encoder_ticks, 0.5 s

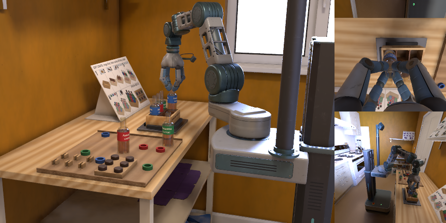R joints 46 0 22 89 0 68 -92, 465 -416 978, 0 0 -100, 69 72 0, 16, tips 0 -18 157, 18 0 158, 0 17 158, -18 0 157. Torso joints 571. Base. Camera -69 1365 1331, 29 -93 -25, -95 -30 1
2566,2051,2304,3060,2050,2827,999,16,0,-18,157,18,0,158,0,17,158,-18,0,157,571,0,0,2048

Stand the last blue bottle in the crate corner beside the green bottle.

2566,2051,2312,3077,2050,2800,999,1,0,-7,152,-1,0,148,0,-3,147,0,0,147,571,0,0,2048
